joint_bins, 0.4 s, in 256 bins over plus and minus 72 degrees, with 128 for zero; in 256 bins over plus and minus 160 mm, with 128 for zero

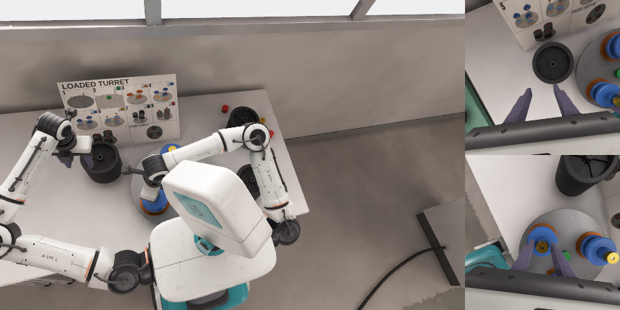R joints 119 -7 -94 95 -63 78 -142, 298 126 153, 2 5 -100, 87 -50 0, 44. L joints 122 61 -103 98 107 -103 25, 438 346 203, 1 1 -100, -20 -98 -1, 57. Torso joints 329. Base. Camera -26 146 1196, 35 -30 -89, -28 -94 20

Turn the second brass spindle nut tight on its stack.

127 125 128 123 131 132 125 87 128 128 128 128 128 128 128 114 128 128 128 128
